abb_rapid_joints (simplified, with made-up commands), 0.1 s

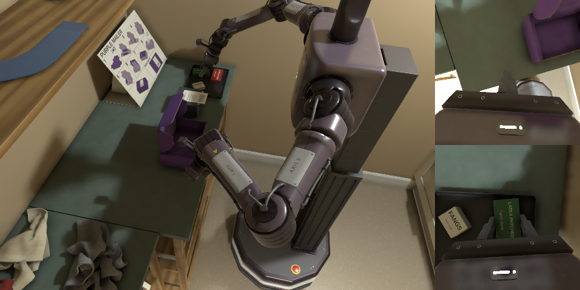R joints 67 62 -104 55 -29 14 84, 569 -535 822, 42 7 -91, 16 -99 0, 53. L joints 53 68 -75 124 -55 -33 110, 436 205 925, 39 -15 -91, -35 -94 0, 0. Torso joints 803. Base. Camera 248 834 1823, 10 -65 -75, -98 -20 4
T_ROB_R: MoveAbsJ [67.0,61.8,-104.3,55.2,-29.4,13.6,84.1], v10, fine, tool0;
T_ROB_R: g_MoveTo 53.4;
T_ROB_L: MoveAbsJ [53.2,68.4,-75.3,123.7,-54.9,-32.7,109.7], v10, fine, tool0;
T_ROB_L: g_MoveTo 0.0;
Set_torso [803.1];
Set_base [0.0,0.0,0.0];

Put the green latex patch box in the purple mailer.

T_ROB_R: MoveAbsJ [69.6,64.9,-103.7,59.3,-32.1,12.2,83.5], v200, fine, tool0;
T_ROB_R: g_MoveTo 47.5;
T_ROB_L: MoveAbsJ [53.1,68.6,-75.4,123.8,-54.8,-32.7,109.6], v10, fine, tool0;
T_ROB_L: g_MoveTo 0.4;
Set_base [0.0,0.2,0.0];
